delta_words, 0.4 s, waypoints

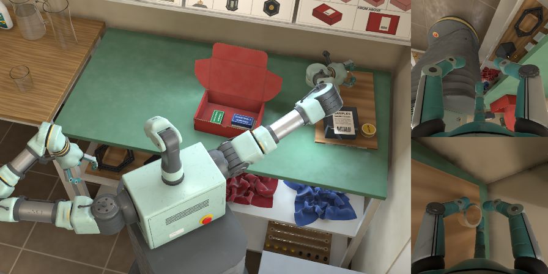R 574 1454 1469, 72 45 52, 69 -45 -57, 34, tips 0 -29 146, 14 8 142, -25 17 146. L -454 1441 986, 23 97 11, -59 5 81, 60, tips 0 38 147, 33 -19 146, -33 -19 146. Base. Camera 1553, -1 79 62, 100 1 0

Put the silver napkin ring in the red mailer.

R left 55 up 31 near 39 tipleft 1 close 15t500511497i500500500m510486495 L right 0 tipaway 0 close 1t500500500i500500500m501500501
